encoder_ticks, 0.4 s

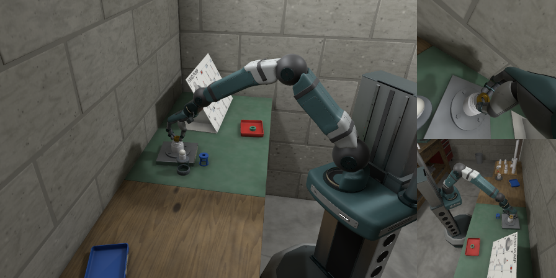R joints 54 36 86 18 0, 467 -533 857, 2 -3 -100, 59 -81 4, 23, tips 15 28 124, 22 66 125, 4 67 125. Torso joints 485. Base. Camera 874 596 1572, -38 -77 -52, -90 44 0
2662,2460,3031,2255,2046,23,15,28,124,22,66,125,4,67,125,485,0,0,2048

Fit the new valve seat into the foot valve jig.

2661,2470,3033,2244,2046,8,16,42,120,21,56,122,4,61,123,485,0,0,2048
